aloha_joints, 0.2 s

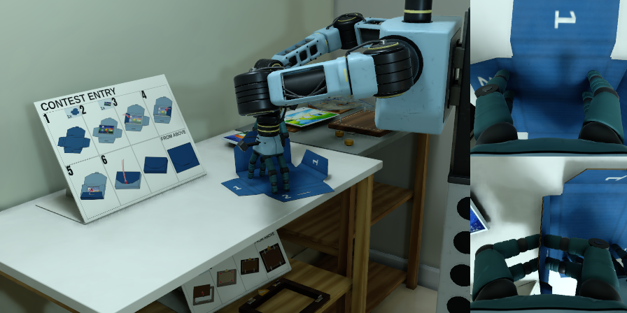R joints 91 40 -108 100 -88 72 98, 457 -146 848, -5 4 -100, -77 63 7, 0, tips 19 -12 106, 19 0 105, -19 0 104, -19 -12 106. L joints 79 13 -103 90 -102 74 41, 416 -11 793, 0 0 -100, 78 -63 0, 112, tips 19 66 131, 19 -66 131, -19 -66 130, -19 66 131. Torso joints 673. Base. Camera -155 1505 1394, 38 -87 -31, -92 -40 -1
[1.372, 0.230, -1.804, 1.574, -1.777, 1.295, 0.712, 1.00, 0.019, 0.066, 0.131, 0.019, -0.066, 0.131, -0.019, -0.066, 0.130, -0.019, 0.066, 0.131, 1.596, 0.697, -1.886, 1.738, -1.531, 1.264, 1.707, 0.00, 0.019, -0.012, 0.106, 0.019, 0.000, 0.105, -0.019, 0.000, 0.104, -0.019, -0.012, 0.106, 0.673, 0.000, 0.000, 0.000]

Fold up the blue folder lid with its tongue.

[1.361, 0.224, -1.811, 1.558, -1.784, 1.285, 0.711, 0.90, 0.019, 0.064, 0.132, 0.019, -0.058, 0.134, -0.019, -0.057, 0.134, -0.019, 0.062, 0.132, 1.625, 0.698, -1.894, 1.796, -1.577, 1.274, 1.776, 0.00, 0.019, -0.008, 0.102, 0.019, -0.006, 0.099, -0.019, -0.006, 0.099, -0.019, -0.001, 0.099, 0.672, 0.000, 0.000, 0.000]
